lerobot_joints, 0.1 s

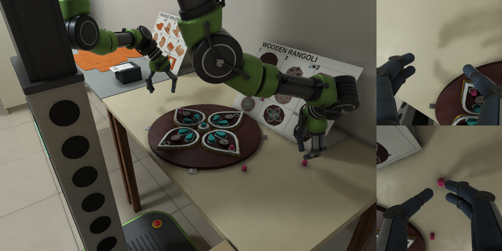R joints 26 11 63 40 -84 72, 485 -338 54, 0 1 -100, -27 -96 -1, 19, tips 0 -19 145, 12 18 147, -12 18 147. L joints 32 -19 97 41 -73 93, 339 301 75, 0 0 -100, 71 -71 0, 80, tips 0 49 145, 12 -48 147, -12 -48 147. Torso joints 808. Base. Camera -180 -726 598, 45 72 -53, 83 -56 -5
{"right_j1.pos": 25.9, "right_j2.pos": 10.9, "right_j3.pos": 63.1, "right_j4.pos": 39.8, "right_j5.pos": -84.2, "right_j6.pos": 72.1, "right_grip.pos": 15, "right_thumb_x.pos": 0.0, "right_thumb_y.pos": -18.6, "right_thumb_z.pos": 145.4, "right_index_x.pos": 11.5, "right_index_y.pos": 17.6, "right_index_z.pos": 146.8, "right_middle_x.pos": -11.5, "right_middle_y.pos": 17.8, "right_middle_z.pos": 146.5, "left_j1.pos": 32.1, "left_j2.pos": -18.6, "left_j3.pos": 97.4, "left_j4.pos": 40.8, "left_j5.pos": -73.2, "left_j6.pos": 92.7, "left_grip.pos": 63, "left_thumb_x.pos": 0.0, "left_thumb_y.pos": 48.9, "left_thumb_z.pos": 145.2, "left_index_x.pos": 11.5, "left_index_y.pos": -47.8, "left_index_z.pos": 147.0, "left_middle_x.pos": -11.5, "left_middle_y.pos": -47.7, "left_middle_z.pos": 146.8, "t1.pos": 807.6, "forward.pos": 0.0, "left.pos": 0.0, "turn_left.pos": 0.0}

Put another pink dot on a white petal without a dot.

{"right_j1.pos": 26.0, "right_j2.pos": 11.6, "right_j3.pos": 61.5, "right_j4.pos": 39.7, "right_j5.pos": -83.5, "right_j6.pos": 71.2, "right_grip.pos": 15, "right_thumb_x.pos": 0.0, "right_thumb_y.pos": -19.1, "right_thumb_z.pos": 145.5, "right_index_x.pos": 11.5, "right_index_y.pos": 17.3, "right_index_z.pos": 146.8, "right_middle_x.pos": -11.5, "right_middle_y.pos": 18.2, "right_middle_z.pos": 146.5, "left_j1.pos": 32.2, "left_j2.pos": -18.6, "left_j3.pos": 97.5, "left_j4.pos": 40.8, "left_j5.pos": -73.2, "left_j6.pos": 92.6, "left_grip.pos": 63, "left_thumb_x.pos": 0.0, "left_thumb_y.pos": 48.7, "left_thumb_z.pos": 146.0, "left_index_x.pos": 11.5, "left_index_y.pos": -48.2, "left_index_z.pos": 147.0, "left_middle_x.pos": -11.5, "left_middle_y.pos": -48.1, "left_middle_z.pos": 146.8, "t1.pos": 807.6, "forward.pos": 0.2, "left.pos": 0.2, "turn_left.pos": 0.0}
